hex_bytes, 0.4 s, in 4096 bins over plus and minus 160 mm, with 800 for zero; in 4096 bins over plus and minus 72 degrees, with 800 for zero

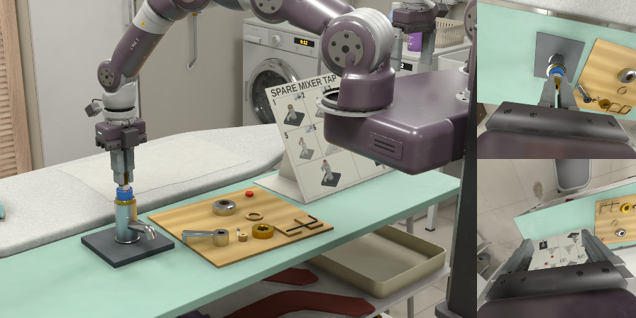R 394 402 1691, 0 100 0, -81 0 -58, 94. L -243 599 1480, 0 100 -1, 78 1 63, 12. Base. Camera 1621, 0 35 94, 100 0 0

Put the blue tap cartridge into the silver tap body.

800800800800800800000801801869800800800FFF800800800
